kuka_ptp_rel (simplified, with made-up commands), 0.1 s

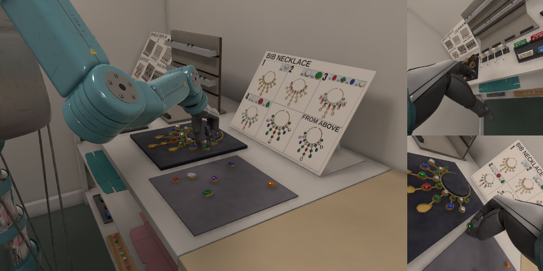R joints -10 44 -1 109 25 -55 28, 399 -407 56, 0 -1 -100, 99 -16 0, 6, tips 15 31 124, 15 60 126, 6 44 68. L joints 8 39 -1 143 32 -101 32, 372 283 238, 0 0 -100, -100 0 0, 96, tips 15 12 123, 21 -106 124, 4 -106 125. Torso joints 399. Base. Camera -297 -807 418, 80 47 -39, 51 -86 0

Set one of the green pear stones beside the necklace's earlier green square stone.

R: PTP_REL {A1 1.68, A2 1.08, A3 -2.47, A4 -0.37, A5 2.81, A6 1.14, A7 -3.37}
R: GRIP(0.0)
